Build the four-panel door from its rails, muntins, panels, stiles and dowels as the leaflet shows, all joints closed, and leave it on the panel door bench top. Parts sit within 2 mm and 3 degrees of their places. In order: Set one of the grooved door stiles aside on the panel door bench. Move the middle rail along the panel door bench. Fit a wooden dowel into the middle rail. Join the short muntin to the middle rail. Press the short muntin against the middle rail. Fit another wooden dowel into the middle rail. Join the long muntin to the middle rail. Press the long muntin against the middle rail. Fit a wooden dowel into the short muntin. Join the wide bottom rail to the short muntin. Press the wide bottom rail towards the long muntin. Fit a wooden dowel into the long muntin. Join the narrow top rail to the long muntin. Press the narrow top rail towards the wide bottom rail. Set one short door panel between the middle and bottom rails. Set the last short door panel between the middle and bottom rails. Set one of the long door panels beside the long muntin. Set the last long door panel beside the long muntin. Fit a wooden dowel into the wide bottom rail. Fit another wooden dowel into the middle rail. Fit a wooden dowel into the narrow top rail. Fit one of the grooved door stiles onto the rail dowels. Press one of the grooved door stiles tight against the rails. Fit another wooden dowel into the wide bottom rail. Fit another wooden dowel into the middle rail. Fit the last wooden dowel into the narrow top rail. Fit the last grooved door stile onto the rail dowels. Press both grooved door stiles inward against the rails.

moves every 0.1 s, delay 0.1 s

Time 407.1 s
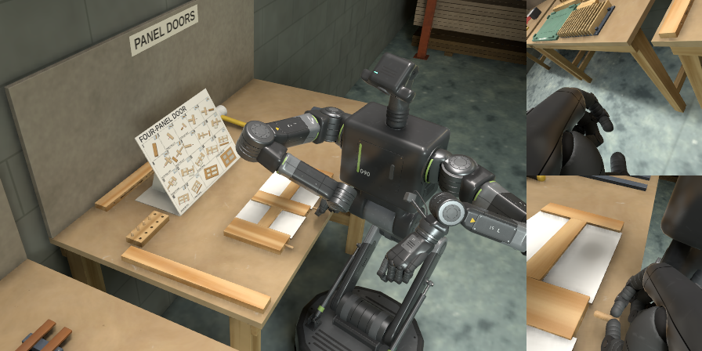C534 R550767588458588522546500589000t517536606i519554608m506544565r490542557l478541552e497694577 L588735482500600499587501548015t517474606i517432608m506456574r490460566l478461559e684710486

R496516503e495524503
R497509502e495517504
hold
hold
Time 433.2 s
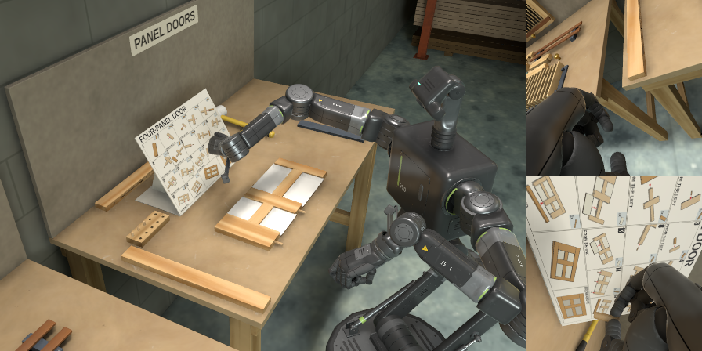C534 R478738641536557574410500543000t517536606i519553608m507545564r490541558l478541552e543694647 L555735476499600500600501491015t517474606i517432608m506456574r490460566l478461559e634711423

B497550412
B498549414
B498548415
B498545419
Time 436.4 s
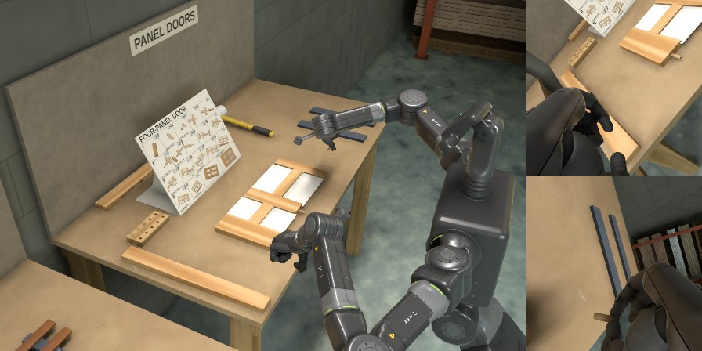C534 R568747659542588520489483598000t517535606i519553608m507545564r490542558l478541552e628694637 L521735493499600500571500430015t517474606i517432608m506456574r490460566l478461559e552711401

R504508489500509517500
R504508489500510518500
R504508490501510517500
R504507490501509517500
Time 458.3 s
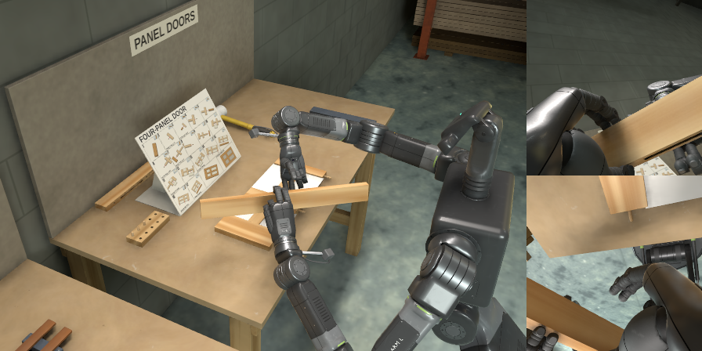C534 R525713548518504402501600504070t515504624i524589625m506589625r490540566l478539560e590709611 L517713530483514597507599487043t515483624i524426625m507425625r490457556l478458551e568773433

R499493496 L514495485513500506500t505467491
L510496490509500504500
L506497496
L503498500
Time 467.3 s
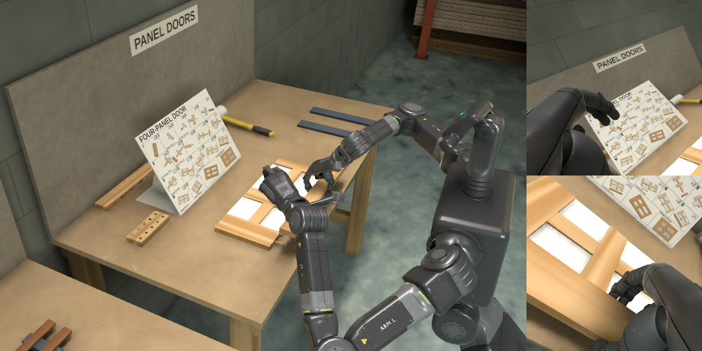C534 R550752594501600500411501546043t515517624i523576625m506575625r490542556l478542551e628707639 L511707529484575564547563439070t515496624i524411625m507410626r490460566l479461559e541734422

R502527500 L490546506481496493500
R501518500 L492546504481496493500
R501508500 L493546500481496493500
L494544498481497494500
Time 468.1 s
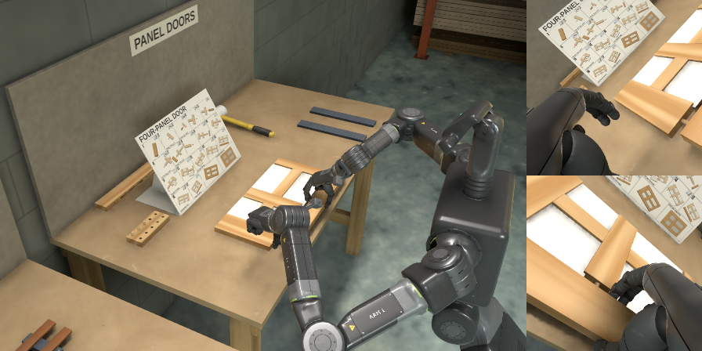C534 R550761594500600501411500546043t515517624i523576625m506575625r490542556l478542551e629710639 L506743527496598519562518423070t515496624i524411625m507410626r490460566l479461559e538734430

L499530491485498497500
L500520493489498498500
L500510496
hold
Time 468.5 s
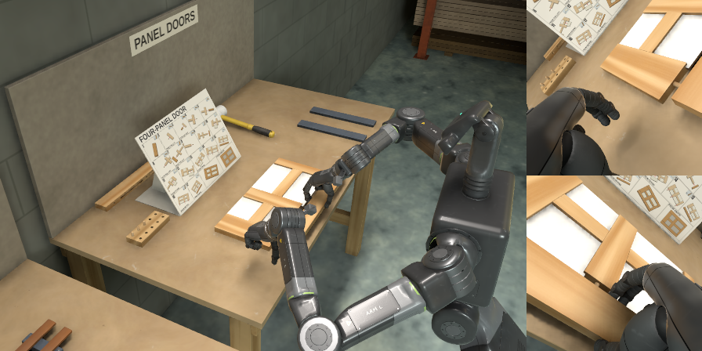C534 R550761594500600501411500546043t515517624i523576625m506575625r490542556l478542551e629710639 L505754524500600501565500424070t515496624i524411625m507410626r490460566l479461559e537735433

L501499500500500500500
hold
hold
hold
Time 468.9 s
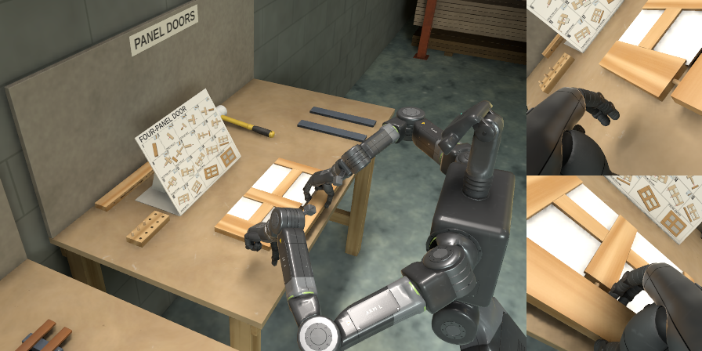C534 R550761594500600501411500545043t515517624i523576625m506575625r490542556l478542551e629710639 L505755524500600500565500424070t515496624i524411625m507410626r490460566l479461559e537735433

hold
L500499498
R500498499
hold
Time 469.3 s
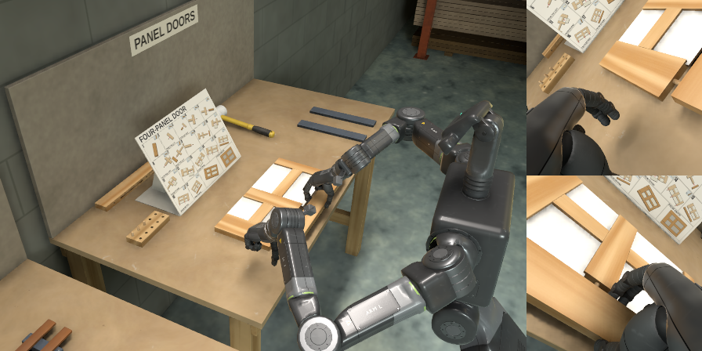C534 R550761594500600501411500546043t515517624i523576625m506575625r490542556l478542551e628710639 L505755523500600500565500424070t515496624i524411625m507410626r490460566l479461559e537735433

hold
hold
R502502499
R502507498501501500500
R502511498502501500500
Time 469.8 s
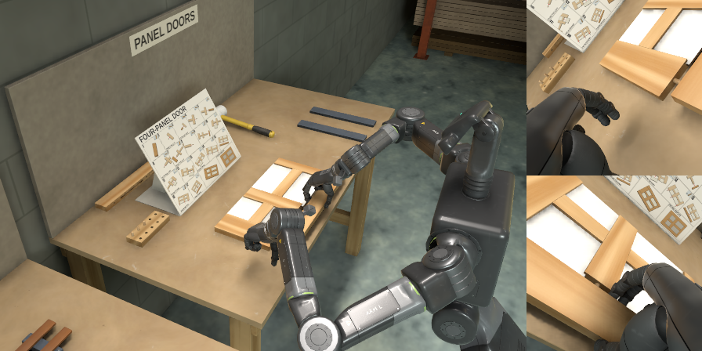C534 R550762594500600501411500546043t515517624i523576625m506575625r490542556l478542551e628711639 L505755523500600500565500424070t515496624i524411625m507410626r490460566l479461559e537735433

R501512499502501501500
R500512500
R500511500
R500508500
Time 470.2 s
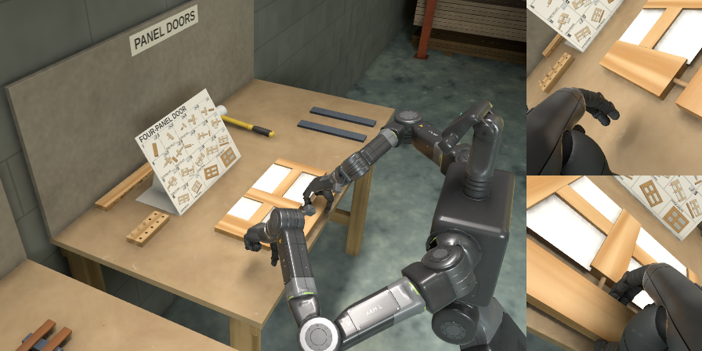C534 R550767594500600503412498547043t515517624i523576625m506575625r490542556l478542551e627714638 L505755523500600500565500424070t515496624i524411625m507410626r490460566l479461559e537735433

R500505500
hold
R500499499
R499499500
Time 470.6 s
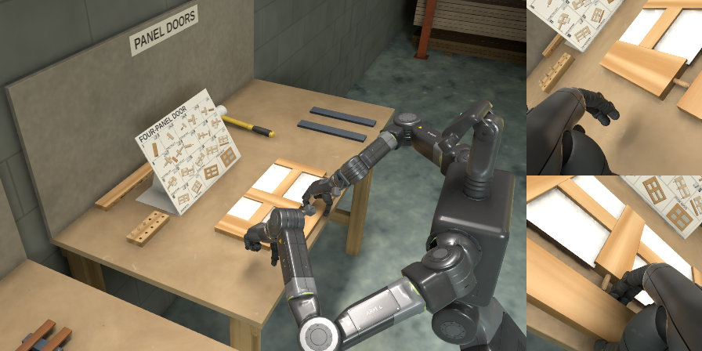C534 R550770594500600503412498547043t515517624i523576625m506575625r490542556l478542551e627715638 L505755523500600500565500424070t515496624i524411625m507410626r490460566l479461559e537735433

R498499501
R497499502
R496499502
R496499502
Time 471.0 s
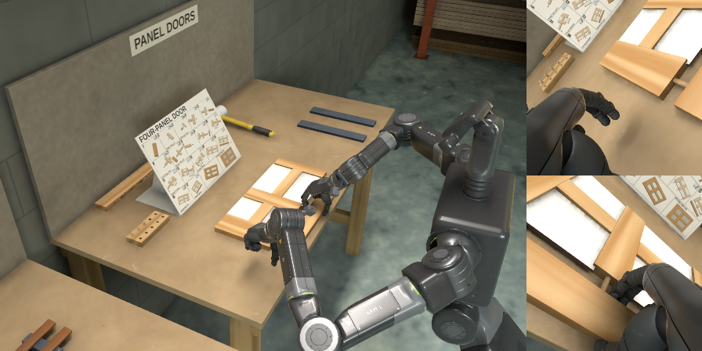C534 R548770595500600503412498547043t515517624i523576625m506575625r490542556l478542551e627715638 L505755523500600500565500424070t515496624i524411625m507410626r490460566l479461559e537735433

R497499502
R498499502
hold
Rt502533491i499484497m499486496r500501499
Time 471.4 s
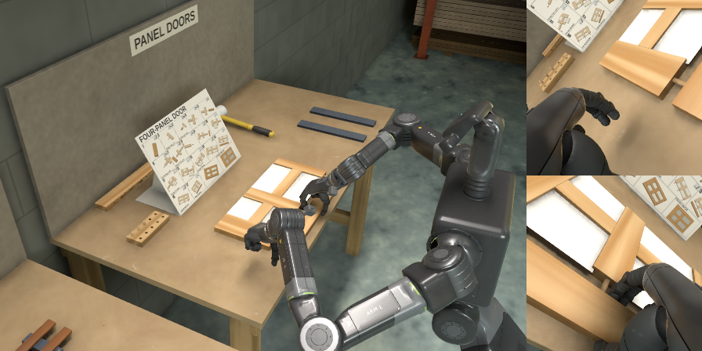C534 R547770595500600503412498547043t515516624i523575625m506574625r490542556l478542551e626715638 L505755523500600500565500424070t515496624i524411625m507410626r490460566l479461559e537735433

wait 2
Lt500501500i499499500m499501499
Lt500504500i498495500m499513497
Lt500510500i495489500m498534481
Lt500514499i494487499m499541463
Lt500512499i493490499m501531459
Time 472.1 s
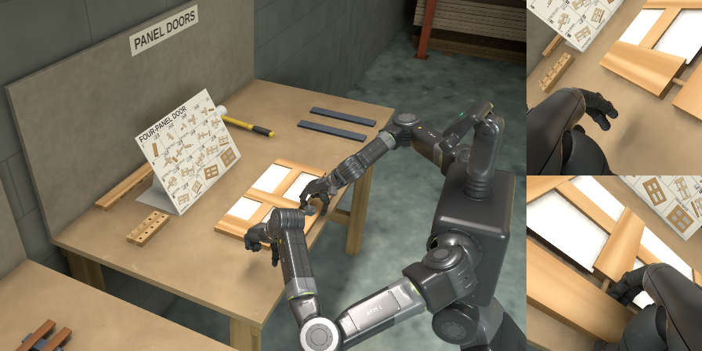C534 R547770595500600503412498547043t514516624i524575625m506574625r490543556l478542551e626715638 L505755523500600500565500424069t515500625i522405626m505426620r490460566l479461559e537735433

Li496494498m501513472
Lt500503499i498498499
Lm500501494
Lm500500495
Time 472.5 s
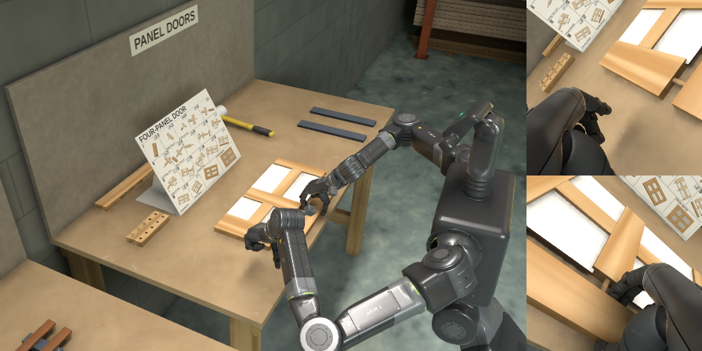C534 R547770595500600503412498547043t514516624i524575625m506574625r490543556l478542551e626715638 L505755523500600500565500424070t515512623i515397625m506457579r490460566l479461559e537735433

hold
Rt503532491m500487496
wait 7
Rt502529493i499486497m499489497
Rt501513498i500494499m500495499
Rt500499500i500501500m501500500
Rt500499500m500501500
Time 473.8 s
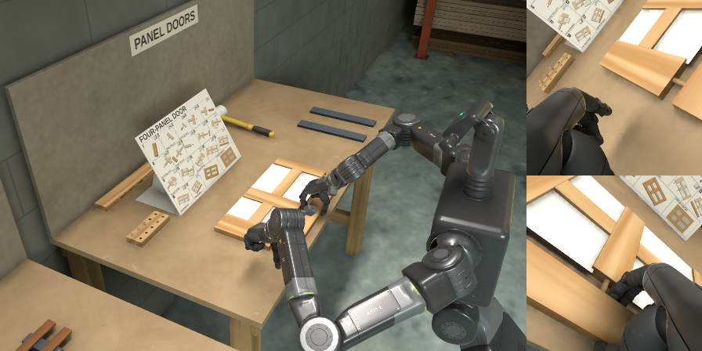C534 R547770595500600503412498547045t515515624i524575625m506574625r490543556l478542551e626715638 L505755523500600500565500424070t515512623i515398625m506457574r490460566l479461559e537735433

Rt500499500i500502500m500502500
Rt500499500i500502500m500503500
Rt500498500i500504500m500506500
Rt500493500i500509500m500513500r500498504l500499504
Ri500509500m500517500r500499503l500499503
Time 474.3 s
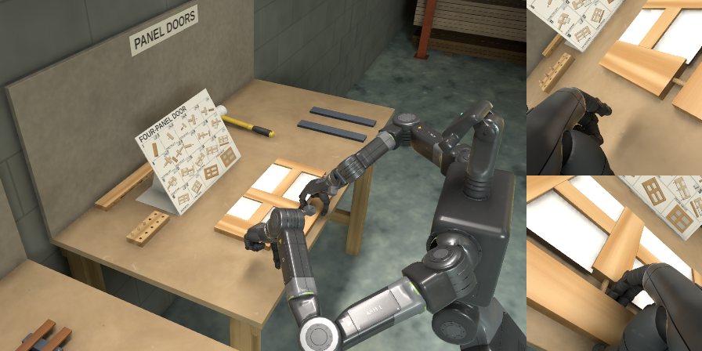C534 R547770595500600503412498547053t515510625i524580626m506576625r490542556l478541551e626715638 L505755523500600500565500424070t515512623i515398625m506457574r490460566l479461559e537735433

Rt500496500m500517500r500498507l501498506
Rm500514500r500499504l500500503
Rt500501500l500501503
R500499500m501509500r500500502l500500502
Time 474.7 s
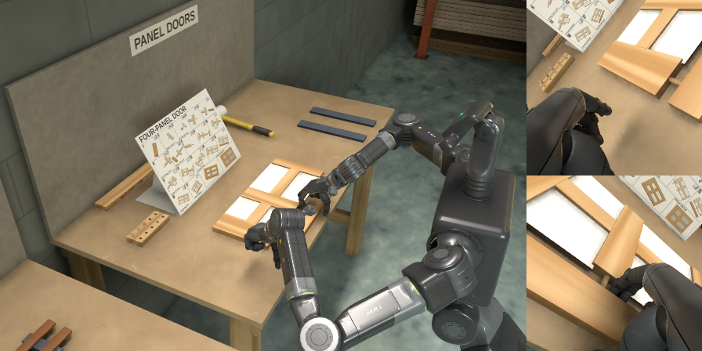C534 R547770595499600503412498547066t515506624i524586626m506587625r490540562l478540556e626715638 L505755523500600500565500424070t515512623i515397625m506457574r490460566l479461559e537735433

R500494500r500500502
R500487500r500500502e500491501
R500479500m501505501r500500502l501500501e498487500
R501473500m500497501r500500502l501500501e499486500
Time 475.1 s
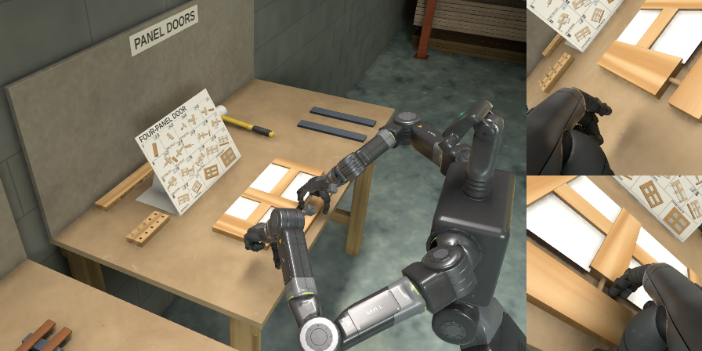C534 R547766595499600503412498547069t515507624i524587626m507595625r490540565l478540558e626712638 L505755523500600500565500424071t515512623i515397625m506457574r490460566l479461559e537735433

R502473499m500493501e500488500
R501475499m499492500l500499501
R501485500
R501493500
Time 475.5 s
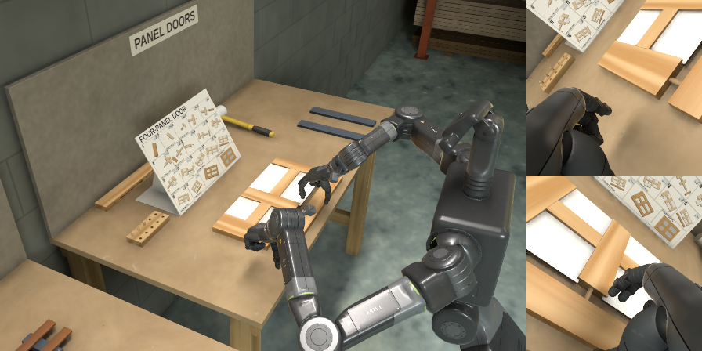C534 R547757595499600503412498547065t515507624i524587626m506588626r490540566l479539559e626709638 L505755523500600500565500424071t515512623i515397625m506457574r490460566l479461559e537735433

hold
hold
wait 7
Rt500499500i499501500m500498499
Rt500494501i497507501m499484493
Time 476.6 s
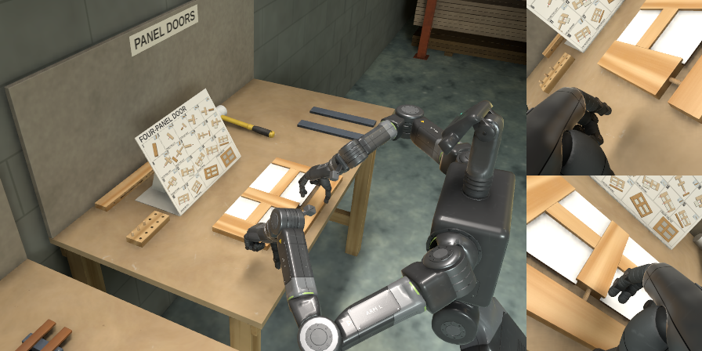C534 R547756595500600503412498547064t515507624i524587626m506586625r490540566l478539560e626708638 L505755523500600500565500424071t515512623i515397624m506457574r490460566l479461559e537735433

Rt500487500i494514500m499466478
Rt501484499i494515499m500462463
Rt501487498i494511497m501475462
Rm501490475
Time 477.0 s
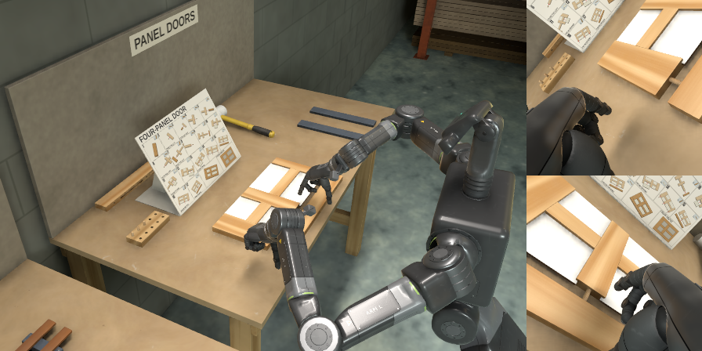C534 R547756595500600503412498547069t515491624i517603625m505545589r490540566l478539560e626708638 L505755523500600500565500424071t515512623i515396624m506457574r490460566l479461559e537735433

Rt500497499
Rm500499494
Rm500500495
hold
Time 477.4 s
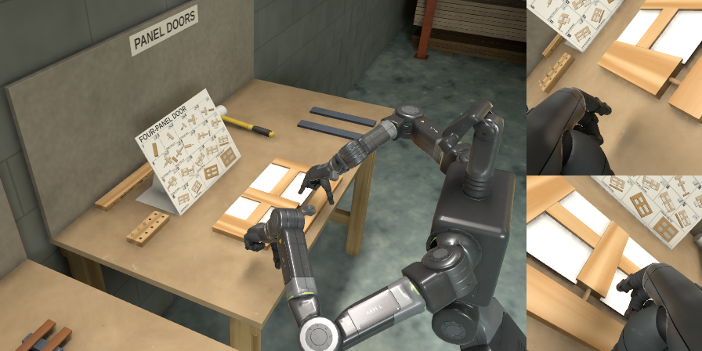C534 R547756595500600503412498547070t515488623i515601625m506543577r490540566l478539560e626708638 L505755523500600500565500424071t515512623i515396624m506457574r490460566l479461559e537735433

hold
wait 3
B500497503
B501490509
B503482517
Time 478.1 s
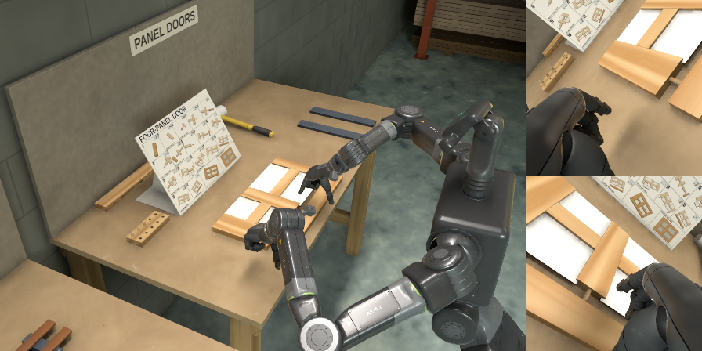C534 R547756595500600503411498546070t515488623i515601625m506543574r490540566l478539560e626708638 L505755523500600500565500424071t515512623i515396624m506457574r490460566l479461559e537735433

B505473525
B506466532
R501500502 B507458540
B509451546
